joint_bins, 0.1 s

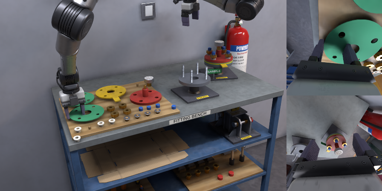R joints 8 22 -22 112 15 -108 0, 417 -243 292, 10 -13 -99, 43 -89 16, 94. L joints -20 44 -20 74 44 -45 1, 191 493 35, 0 0 -100, -7 -100 0, 53. Torso joints 716. Base. Camera -942 685 609, 83 -37 -42, -44 -90 -6

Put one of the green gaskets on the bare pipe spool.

128 128 128 128 128 128 128 255 122 130 130 141 122 123 138 125 128 128 128 128
